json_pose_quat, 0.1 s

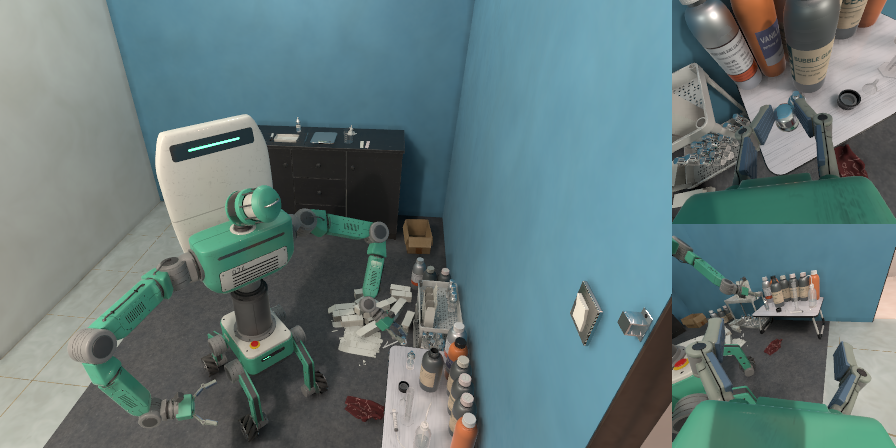R 371 -328 542, 41 91 -7, 82 -40 -40, 116. L 478 498 404, 78 33 -53, 39 -92 0, 26. Base. Camera 1343 -527 1843, -67 51 -53, 61 79 -1
{"right": {"position": [0.371, -0.328, 0.542], "rotation": [0.480, -0.683, -0.263, -0.484], "gripper": 0.116}, "left": {"position": [0.478, 0.498, 0.404], "rotation": [0.094, -0.858, -0.176, -0.473], "gripper": 0.026}, "base": [0.000, 0.000, 0.000]}

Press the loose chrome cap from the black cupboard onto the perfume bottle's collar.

{"left": {"gripper": 0.000}}
